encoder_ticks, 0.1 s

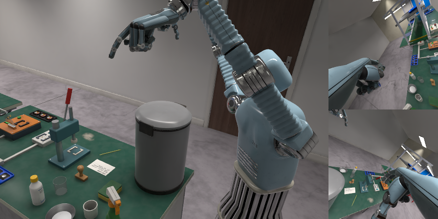R joints 20 128 34 59 116 -97 -3, 390 -455 643, 0 0 -100, 100 0 0, 108, tips 16 23 126, 26 155 127, 7 155 127, -10 63 72, -21 61 63. L joints 141 31 -61 37 73 -98 35, 598 -1 661, 0 0 -100, -100 0 0, 0, tips 37 -122 83, 32 -168 126, 6 -62 76, -9 -58 67, -21 -57 63. Torso joints 329. Camera 732 729 840, -27 -86 -43, -96 27 6
2273,3503,2437,2715,3363,941,2011,108,16,23,126,26,155,127,7,155,127,-10,63,72,-21,61,63,3654,2400,1358,2466,2876,929,2443,0,37,-122,83,32,-168,126,6,-62,76,-9,-58,67,-21,-57,63,329

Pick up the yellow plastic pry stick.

2276,3500,2437,2720,3361,942,2013,108,16,25,126,26,152,127,7,152,127,-10,63,72,-20,61,63,3654,2401,1359,2467,2876,930,2444,0,34,-120,84,32,-167,127,6,-62,69,-9,-58,64,-21,-57,58,329
